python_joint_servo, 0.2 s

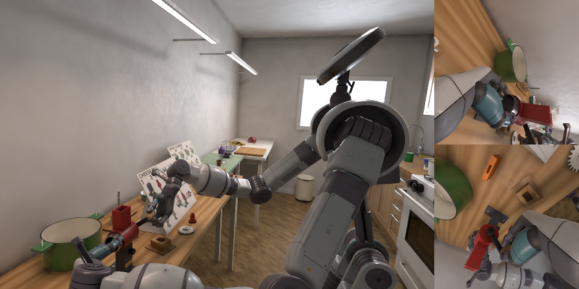R joints 53 7 -41 85 74 -75 137, 682 248 1029, -2 100 1, -9 1 -100, 10, tips 21 37 154, 30 66 155, 6 69 154. L joints 34 36 2 70 101 -73 43, 738 397 984, 4 -100 2, -81 -2 58, 47, tips 23 -21 153, 30 -89 154, 5 -88 154. Torso joints 545. Base. Camera 217 1044 1453, 27 -95 -17, -96 -28 4
right.servo_j([0.922, 0.130, -0.716, 1.487, 1.289, -1.317, 2.390])
right.gripper.move(0.010)
right.move_thumb(0.021, 0.037, 0.154)
right.move_index(0.030, 0.066, 0.155)
right.move_middle(0.006, 0.069, 0.154)
left.servo_j([0.587, 0.634, 0.033, 1.226, 1.756, -1.276, 0.756])
left.gripper.move(0.047)
left.move_thumb(0.023, -0.021, 0.153)
left.move_index(0.030, -0.089, 0.154)
left.move_middle(0.005, -0.088, 0.154)
torso.move(0.545)
base.move(0.000, 0.000, 0.000)

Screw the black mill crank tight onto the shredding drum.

right.servo_j([0.935, 0.117, -0.691, 1.442, 1.349, -1.360, 2.419])
right.gripper.move(0.000)
right.move_thumb(0.023, 0.069, 0.142)
right.move_index(0.029, 0.051, 0.149)
right.move_middle(0.007, 0.057, 0.148)
left.servo_j([0.584, 0.631, 0.031, 1.237, 1.753, -1.270, 0.762])
left.gripper.move(0.032)
left.move_thumb(0.024, -0.053, 0.146)
left.move_index(0.029, -0.068, 0.150)
left.move_middle(0.007, -0.079, 0.152)
